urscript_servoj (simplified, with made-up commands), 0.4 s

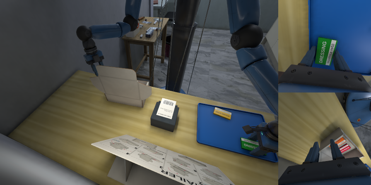R joints 5 14 92 14 -101 -79, 539 -208 145, 9 22 -97, -97 23 -4, 36. L joints 52 33 40 0 -72 56, 404 624 17, 0 0 -100, -96 -29 0, 56. Torso joints 831. Base. Camera 849 394 635, -48 -46 -75, -62 78 -7
right: servoj([0.0958, 0.2460, 1.5981, 0.2361, -1.7635, -1.3832])
right: rq_move(156)
left: servoj([0.9012, 0.5733, 0.6964, -0.0001, -1.2641, 0.9688])
left: rq_move(102)
set_torso([0.831])
set_base([0.000, 0.000, 0.0000])

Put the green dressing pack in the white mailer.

left: servoj([0.9010, 0.5566, 0.7515, -0.0001, -1.3020, 0.9689])
left: rq_move(119)
set_base([0.000, 0.000, 0.0002])
